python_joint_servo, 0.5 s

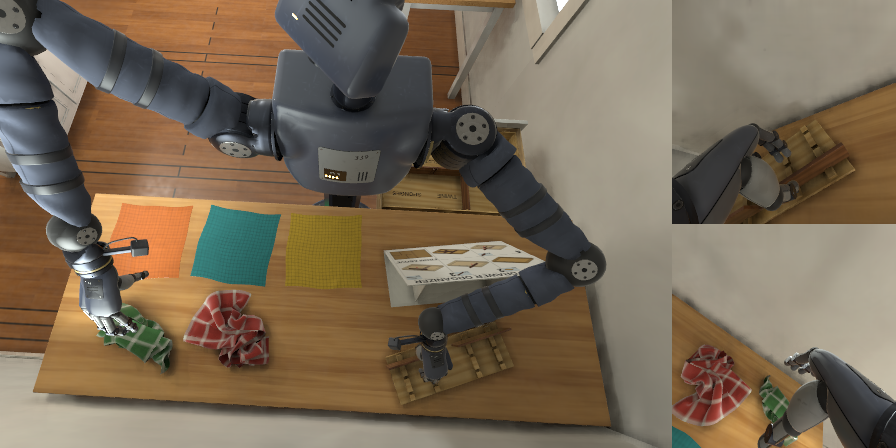R joints -3 142 -34 123 -24 4 155, 415 -448 497, 0 0 -100, 100 0 0, 96, tips 15 -12 123, 21 106 124, 4 106 125, -13 107 122, -28 104 102. L joints 77 48 -115 106 28 -63 105, 529 246 250, 0 0 -100, -94 -34 0, 34, tips 15 -22 124, 24 -71 125, 6 -71 125, -10 -40 66, -21 -39 60. Torso joints 881. Base. Camera 437 -15 1202, -30 0 -95, -5 100 1
right.servo_j([-0.048, 2.476, -0.600, 2.153, -0.424, 0.074, 2.702])
right.gripper.move(0.096)
right.move_thumb(0.015, -0.012, 0.123)
right.move_index(0.021, 0.106, 0.124)
right.move_middle(0.004, 0.106, 0.125)
right.move_ring(-0.013, 0.107, 0.122)
right.move_little(-0.028, 0.104, 0.102)
left.servo_j([1.347, 0.835, -2.007, 1.843, 0.495, -1.107, 1.835])
left.gripper.move(0.034)
left.move_thumb(0.015, -0.022, 0.124)
left.move_index(0.024, -0.071, 0.125)
left.move_middle(0.006, -0.071, 0.125)
left.move_ring(-0.010, -0.040, 0.066)
left.move_little(-0.021, -0.039, 0.060)
torso.move(0.881)
base.move(0.000, 0.000, 0.000)

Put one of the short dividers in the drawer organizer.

left.servo_j([1.258, 0.772, -2.037, 1.726, 0.412, -1.040, 1.907])
left.gripper.move(0.035)
left.move_middle(0.006, -0.072, 0.125)
left.move_little(-0.021, -0.039, 0.059)
